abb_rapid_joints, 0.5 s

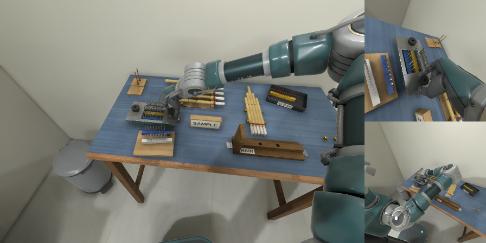R joints 112 34 -128 105 -109 33 -129, 570 -33 56, 0 0 -100, 84 55 0, 22, tips 15 21 125, 15 73 125, 6 43 74, -10 40 66, -21 39 59. Torso joints 580. Base. Head -8 50. Camera 130 -14 517, 63 -9 -77, -14 -99 0
MoveAbsJ [112.0,33.9,-127.6,104.5,-108.8,32.8,-129.2], vmax, fine, tool0;
g_MoveTo 22.0;
Set_thumb [14.7,20.9,124.7];
Set_index [15.4,72.6,125.3];
Set_middle [6.1,43.4,74.0];
Set_ring [-9.6,40.1,65.6];
Set_little [-21.5,39.3,59.2];
Set_torso [579.8];
Set_base [0.0,0.0,0.0];
Set_head [-8.1,50.1];

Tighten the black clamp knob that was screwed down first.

MoveAbsJ [111.6,34.9,-127.9,101.3,-92.5,26.9,-155.5], vmax, fine, tool0;
g_MoveTo 21.2;
Set_thumb [14.7,23.0,124.7];
Set_index [14.8,71.4,125.3];
Set_middle [6.0,43.7,73.9];
Set_ring [-9.7,40.0,65.6];
Set_little [-21.1,39.1,59.3];
Set_base [0.0,0.1,0.0];
